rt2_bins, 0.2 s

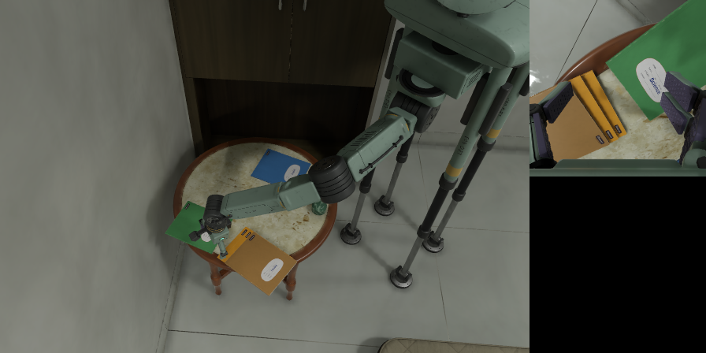R 769 -277 578, -2 -19 -98, -24 -95 19, 106. Base. Camera 1202 410 1933, -43 -45 -79, -72 69 0

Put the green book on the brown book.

0 122 88 124 145 125 116 4 128 128 128
